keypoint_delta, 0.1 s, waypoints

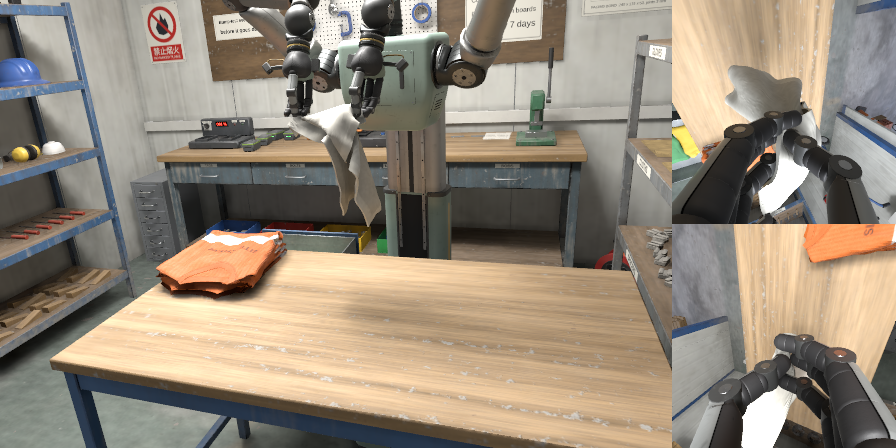R -115 158 1327, -12 92 -37, 19 38 90, 0, tips 0 -3 142, 23 0 143, 0 14 149, -23 -1 143. L 42 159 1237, -26 92 -29, -42 -37 -83, 0, tips 0 8 144, 23 7 143, 0 -10 149, -23 4 145. Base. Camera 1449, -3 33 94, 100 8 0

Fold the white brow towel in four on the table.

R502517494499500498499500498t500507496i500500500m500486494r500501500 L504541496484490490479492491t500485493i500500500m500515494r500505497 B500500500
